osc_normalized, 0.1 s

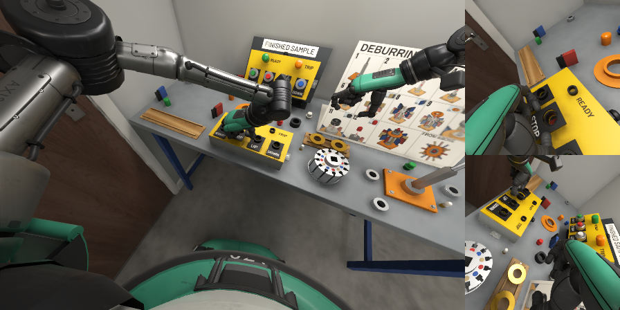R 541 -274 142, 0 1 -100, 36 93 1, 32, tips 16 15 109, 16 79 109, 6 44 74, -10 41 65, -22 39 59. L 478 47 71, 13 -4 -99, -30 -95 0, 25, tips 17 -20 107, 17 -73 108, 6 -45 63, -10 -42 56, -22 -42 51. Base. Head 9 49. Camera 122 11 463, 56 10 -82, 15 -99 -2

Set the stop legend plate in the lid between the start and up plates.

[0.000, 0.000, 0.000, 0.000, 0.000, 0.000, 0.34, 0.000, 0.000, 0.000, 0.000, 0.000, 0.000, 0.000, 0.000, 0.000, 0.000, 0.000, 0.000, 0.000, 0.000, 0.000, -0.004, -0.002, -0.004, 0.013, 0.002, 0.000, 0.81, 0.000, 0.000, 0.000, 0.000, 0.000, 0.000, 0.000, 0.000, 0.000, 0.000, 0.000, 0.000, 0.000, 0.000, 0.000, 0.000, 0.000, 0.000, 0.000, 0.000]
